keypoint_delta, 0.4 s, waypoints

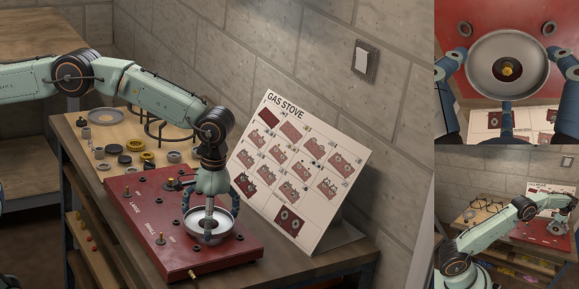R 42 901 1357, 1 100 1, 5 -1 100, 117, tips 0 -67 147, 59 33 147, -57 33 147. Base. Camera 988, 3 46 89, 100 -7 0

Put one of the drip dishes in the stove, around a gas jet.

R499506500502500515501500485t500513501i479490501m519491500 B500500500
